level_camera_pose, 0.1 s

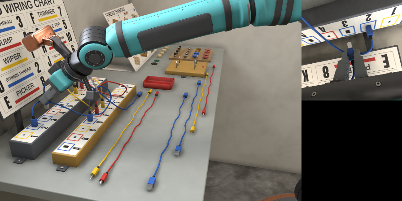R -290 336 763, -70 69 20, -26 1 -96, 11. Base. Camera 455, 0 41 91, 100 0 0
R428584441430569520474501404011 B500500500

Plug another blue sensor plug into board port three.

R425590442430569519474500403000
